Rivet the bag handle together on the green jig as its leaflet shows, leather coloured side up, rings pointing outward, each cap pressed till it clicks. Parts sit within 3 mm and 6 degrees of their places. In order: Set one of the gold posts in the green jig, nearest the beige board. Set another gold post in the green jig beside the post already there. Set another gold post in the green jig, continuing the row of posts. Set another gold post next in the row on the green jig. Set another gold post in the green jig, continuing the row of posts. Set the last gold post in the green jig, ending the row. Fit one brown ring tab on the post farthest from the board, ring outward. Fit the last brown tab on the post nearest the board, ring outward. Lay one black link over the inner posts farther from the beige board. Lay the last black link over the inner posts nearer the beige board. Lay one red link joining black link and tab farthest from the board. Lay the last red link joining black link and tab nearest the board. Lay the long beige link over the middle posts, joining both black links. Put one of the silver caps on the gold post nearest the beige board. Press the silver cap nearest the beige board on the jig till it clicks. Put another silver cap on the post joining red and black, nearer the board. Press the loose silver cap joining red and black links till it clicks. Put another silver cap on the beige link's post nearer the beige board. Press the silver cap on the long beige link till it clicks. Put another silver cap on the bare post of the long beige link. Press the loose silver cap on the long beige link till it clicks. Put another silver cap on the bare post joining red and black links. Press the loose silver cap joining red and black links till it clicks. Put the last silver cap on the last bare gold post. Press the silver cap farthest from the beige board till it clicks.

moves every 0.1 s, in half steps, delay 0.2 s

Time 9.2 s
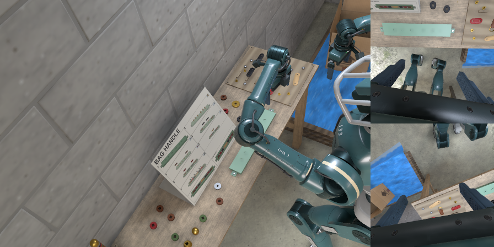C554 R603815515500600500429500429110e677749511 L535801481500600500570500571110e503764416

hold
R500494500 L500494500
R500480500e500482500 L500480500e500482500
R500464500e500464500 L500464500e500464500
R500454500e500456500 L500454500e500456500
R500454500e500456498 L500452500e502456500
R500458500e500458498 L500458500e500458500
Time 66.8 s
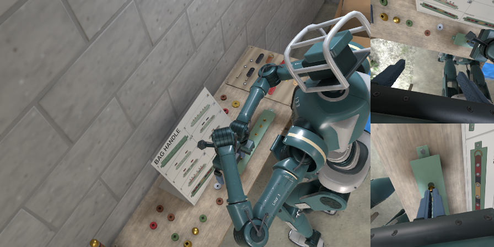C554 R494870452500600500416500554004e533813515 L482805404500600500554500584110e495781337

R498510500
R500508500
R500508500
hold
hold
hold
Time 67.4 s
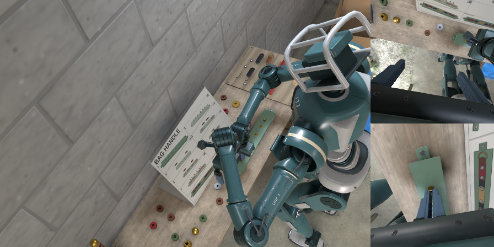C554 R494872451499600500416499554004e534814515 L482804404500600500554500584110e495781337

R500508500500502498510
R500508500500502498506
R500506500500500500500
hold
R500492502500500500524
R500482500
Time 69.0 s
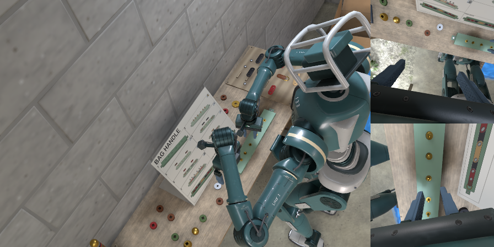C554 R508865479500600500403500523034e547810544 L482804404500600500554500584110e495781337

R549500593502460500500
R549500593500460498500
R549500593500460498500
R547500593500460500500
R547502593500460500500
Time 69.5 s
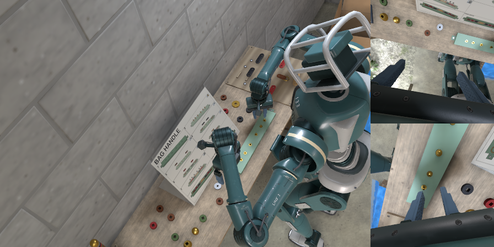C554 R522865505500600500401500485034e569804564 L482804404500600500554500584110e495781337

R549500593502460500500
R549500593502460500500
R549500593500458500500
R549500593500458500500
R547500593502460500500
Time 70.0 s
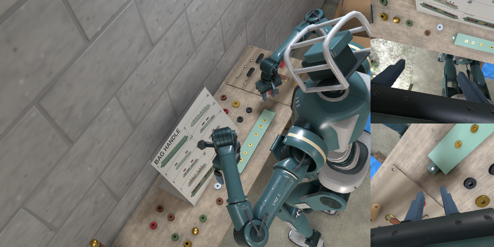C554 R536865530500600500414500449034e597796573 L482804404500600500554500584110e495781337

R547500595502460500500
R549500595500462500500
R546502589500472500500
R541502578502484500500
R530506559502492500500
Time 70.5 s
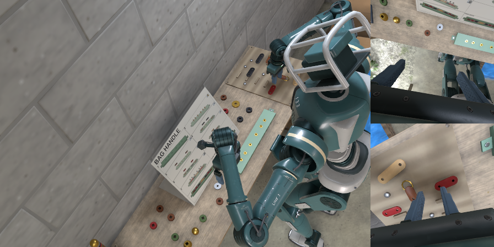C554 R549865556500600499435499424034e621790572 L482804404500600500554500584110e495781337

R519514536
R508514517
hold
R500502500
hold
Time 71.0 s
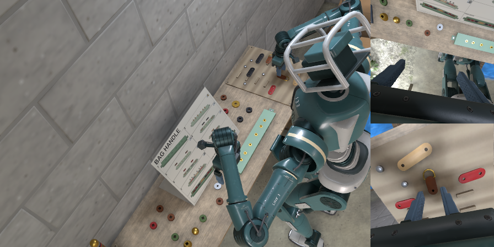C554 R554867565500600500438500422034e626789570 L482804404500600500554500584110e495781337

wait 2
R500510498500498500500
R500522498
R498532500500498500500
R498536500
R500528500
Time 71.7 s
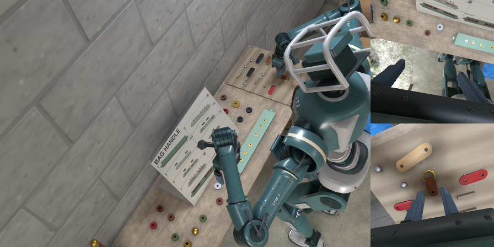C554 R554870564500600500439500421034e625791571 L482804404500600500554500584110e495781337

R502516500
R500506500
hold
R500502500500500500465
hold
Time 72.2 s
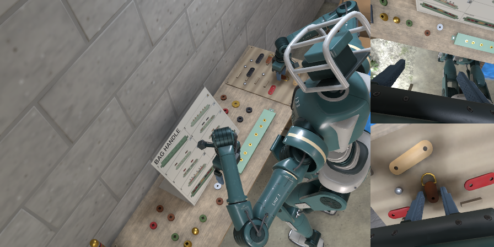C554 R554875564500600500439500421034e624792571 L482804404500600500554500584110e495781337

hold
hold
hold
hold
R498488500
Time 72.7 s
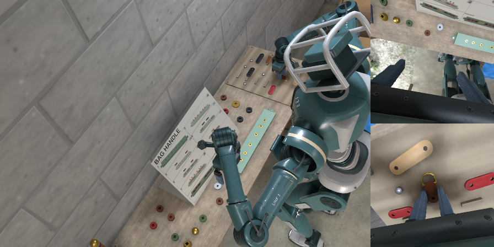C554 R554875565500600500439500421023e624792571 L482805404500600500554500584110e495781337

R498474498
R499456494500502500500e504480500
R493448485500506498500e502482502
R481462464500514500500
R470482439498522500500
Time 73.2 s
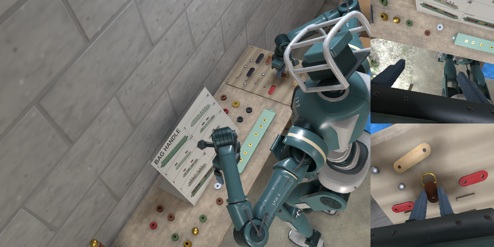C554 R553867563500600500437500422023e625789571 L482805404500600500554500584110e495781337

R458494419498532500500
R453500409500540498500
R451500405500542500500
R451500403498544500500
R451500403498546500500
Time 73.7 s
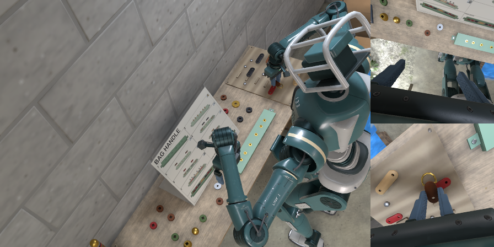C554 R542865542500600501417500444023e608794574 L482804404500600500554500584110e495781337

R451500405500546500500e397524486
R451500405500546500500e396524478
R451500405498544500500e397526468
R451500403498544500500
R451500405500546500500
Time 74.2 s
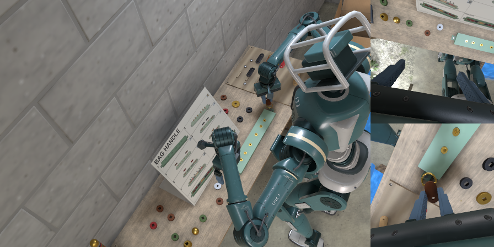C554 R528865515500600500401500484023e580801569 L482805404500600500554500584110e495781337

R451500405500546500500
R449500405500546500500
R449500405500544502500
R449500403500544502500
R451500405498542500500
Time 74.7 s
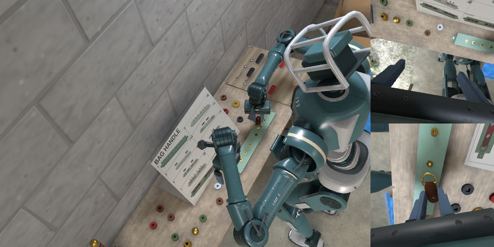C554 R515865491501600500402500522023e559807556 L482804404500600500554500584110e495781337

R451500405498540500500
R454502411500528502500
R461504424500516502500
R475510449
R486516475
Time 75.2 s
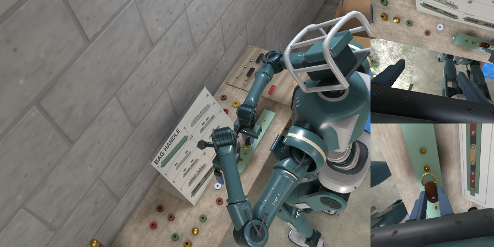C554 R502865466500600500415500553023e540812533 L482804404500600500554500584110e495781337

R495512491
hold
hold
R493500491
R486502479
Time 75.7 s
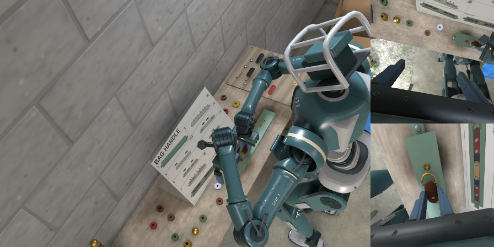C554 R500867461500600500416500554023e537813526 L482804404500600500554500584110e495781337

R476504461
R469506451
R469508451
R476510461
R486510479
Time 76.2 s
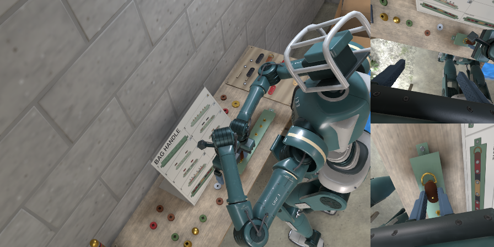C554 R494868452500600500416500554023e534812517 L482804404500600500554500584110e495781337

R495510491
R498510498
R500508500
R500504500
hold
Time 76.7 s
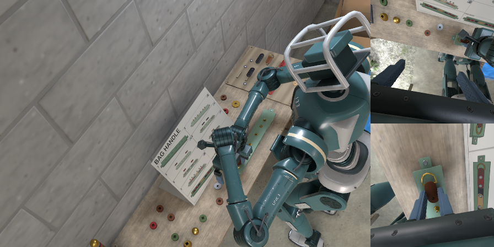C554 R491871448500600500416500554023e532813511 L482804404500600500554500584110e495781337

hold
R500504500
R500508500
R500510500
R500510500500500500511
hold
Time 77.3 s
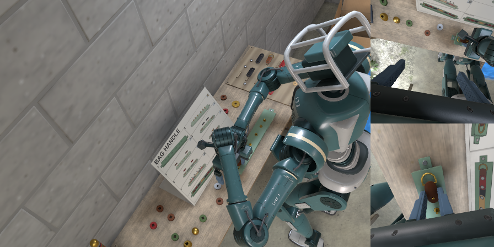C554 R491873448500600500416500554023e532813511 L482804404500600500554500584110e495781337

hold
hold
hold
R500490500
R502476502
R505462511
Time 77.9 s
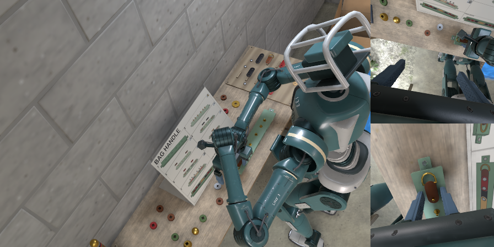C554 R491874448500600500416500554034e532814510 L482804404500600500554500584110e495781337

R508456523
R515468548e511496549
R525486573
R531498591
R532500600
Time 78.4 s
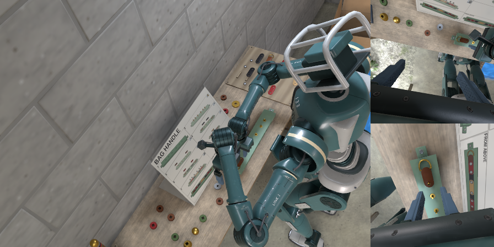C554 R495865458500600500416500554034e535811522 L482805404500600500554500584110e496781337

R536500602
R536500602
R536500602
R534500602
R534500604
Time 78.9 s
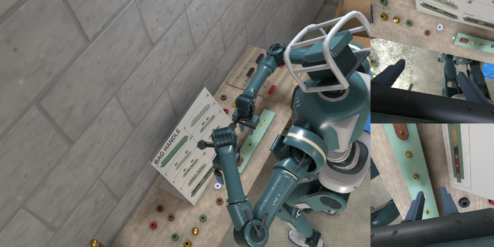C554 R505865485500600500416500554034e549810546 L482804404500600500554500584110e496781337

R534500604
R536500602
R536502602
R534502602502498500500
R534500602
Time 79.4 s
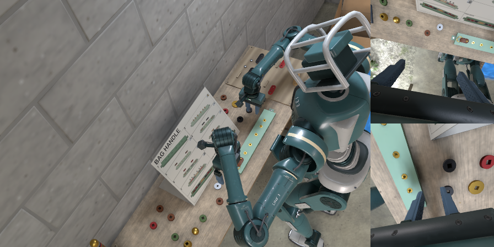C554 R514865511500600500416500554034e566807561 L482804404500600500554500584110e496781337

R534498602
R534500602
R534500602
R534500602
R534500602
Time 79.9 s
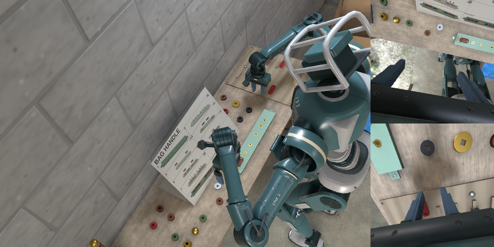C554 R524865542500600500415500553034e593801572 L482804404500600500554500584110e496781337

R534500602
R534500602
R534502602
R534502602
R534500602
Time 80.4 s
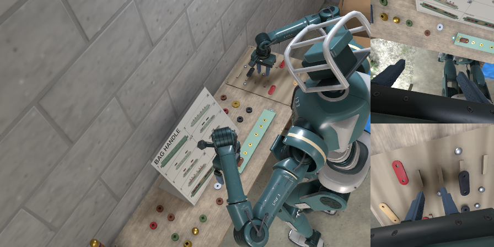C554 R533865567500600500415500553034e606797573 L482804404500600500554500584110e495781337

R531500593
R526502579
R517510552
R509516527
R503512510
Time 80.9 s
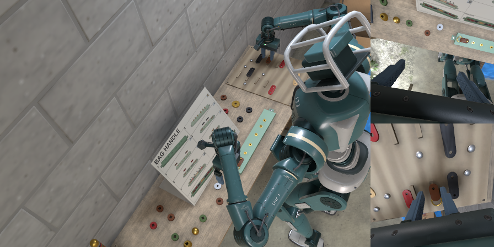C554 R542866592500600500415501553034e613795573 L482804404500600500554500584110e495781337

hold
R498500500500500502500
hold
hold
R502506500
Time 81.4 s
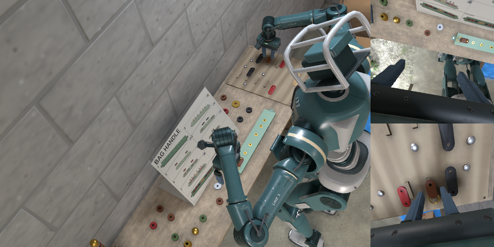C554 R543867593500600500415500553034e613795573 L482804404500600500554500584110e495781337

R502514500
R504524500
R504528498500502500500
R502522500
R500514500
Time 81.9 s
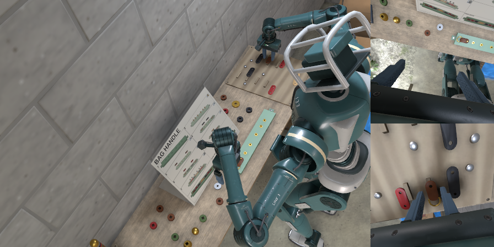C554 R543872593500600500416500554034e613797572 L482804404500600500554500584110e495781337

hold
hold
R500500500500500500466
hold
hold
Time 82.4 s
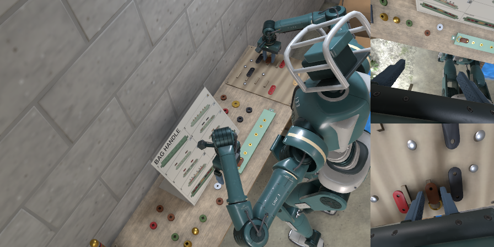C554 R543873593500600500416500554029e612797572 L482804404500600500554500584110e495781337

hold
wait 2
R500488500
R500476498
R499464490
R496458478
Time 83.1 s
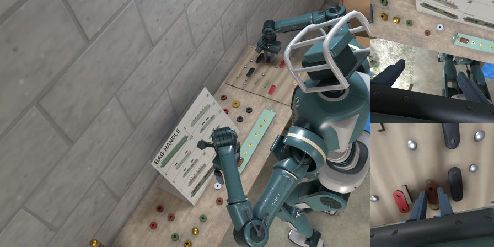C554 R543872593500600500416500554023e613797572 L482804404500600500554500584110e495781337

R492468455
R491488431e504492500
R488498412500500498500e496496502
R485498402
R486500398
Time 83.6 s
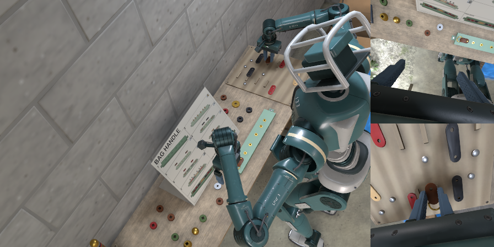C554 R541865581500600500416500554023e614794573 L482804404500600500554500584110e495781337

R486502400
R486502400
R486500400
R486500400
R484500400
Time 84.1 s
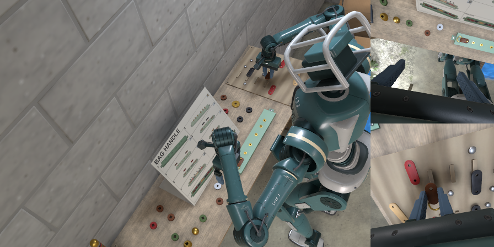C554 R537865554500600501416500554023e607798573 L482804404500600500554500584110e495781337

R484500400e438518494
R485502402
R486500400
R485500402
R487502410
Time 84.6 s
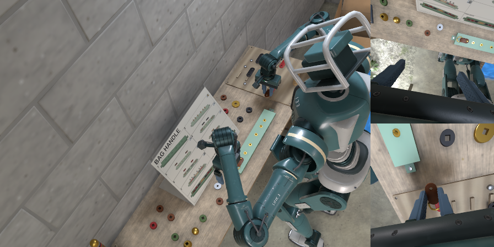C554 R533865529500600500416500554023e594802572 L482804404500600500554500584110e495781337

R489506425
R493512451
R495516473
hold
R500504498
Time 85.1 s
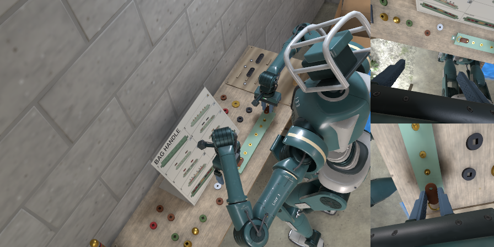C554 R529866507500600500416499554023e576810565 L482805404500600500554500584110e495781337

hold
hold
R495502493
R489504485
R488510481
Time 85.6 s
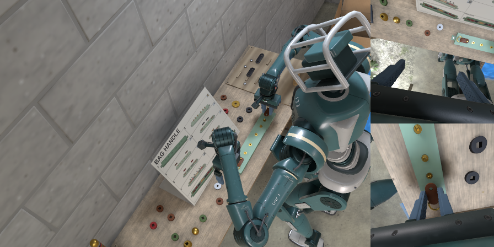C554 R529867506499600500416499554023e576811565 L482804404500600500554500584110e495781337

R490514483500498498500
R493512489
R496508496
R500508498
R500508500
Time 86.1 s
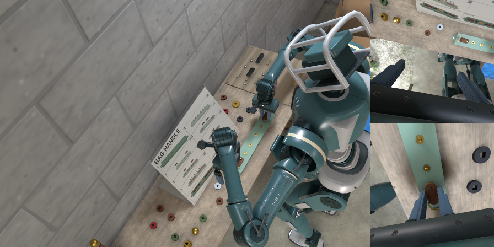C554 R526870502501600500415500553023e572813562 L482804404500600500554500584110e495781337

hold
hold
hold
R500504500
R500508500
R500510500
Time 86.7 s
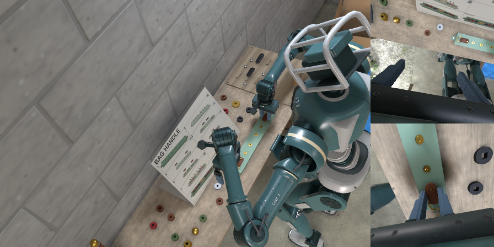C554 R526872502500600500415500553023e572813561 L482804404500600500554500584110e495781337

R500510500500500500511
hold
hold
hold
hold
